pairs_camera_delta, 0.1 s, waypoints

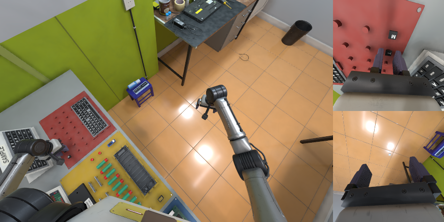R 239 -20 774, 0 36 93, -97 -24 9, 94. L -578 219 709, 1 36 93, -72 65 -25, 26. Camera 773, 0 -36 -93

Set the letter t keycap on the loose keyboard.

R: position x=-1 y=+0 z=-1 rotation rx=+0.0 ry=+0.2 rz=+0.4 | L: position x=+0 y=+3 z=+7 rotation rx=-0.1 ry=-0.9 rz=-0.4
